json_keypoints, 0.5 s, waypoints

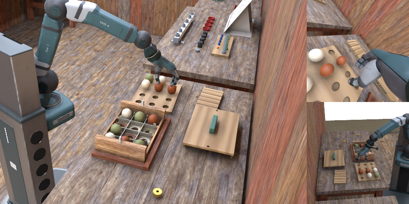R 420 -393 105, 1 2 -100, 63 -77 -1, 44, tips 15 17 124, 21 77 126, 4 77 125. Base. Camera -700 -1158 858, 68 50 -54, 62 -78 6
{"arm": {"points": [418.9, -395.0, 224.7, 399.7, -368.1, 104.9, 440.6, -417.9, 104.5], "thumb": [15.4, 17.2, 124.5], "index": [20.8, 76.8, 125.7], "middle": [3.9, 76.5, 125.5]}, "base": [0.0, 0.0, 0.000]}

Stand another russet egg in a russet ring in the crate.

{"arm": {"points": [486.0, -389.7, 213.2, 466.2, -363.9, 93.3, 510.6, -410.4, 93.2], "thumb": [15.5, 16.9, 124.5], "index": [20.7, 77.0, 125.7], "middle": [3.9, 76.2, 125.4]}, "base": [0.0, 0.0, -0.001]}
